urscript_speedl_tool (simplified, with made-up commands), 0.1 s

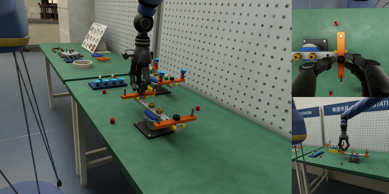R -5 314 867, 0 100 0, -44 0 90, 24, tips 0 -24 177, 15 22 178, -15 23 178. Base. Camera 446, 2 38 92, 100 -6 0

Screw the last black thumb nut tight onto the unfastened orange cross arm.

speedl(in_tool([0.000, 0.000, 0.000, 0.03, -0.01, -1.84]), a=5)
rq_move(216)
set_thumb([0.000, 0.000, 0.000])
set_index([0.000, 0.000, 0.000])
set_middle([0.000, 0.000, 0.000])
set_base([0.000, 0.000, 0.00])
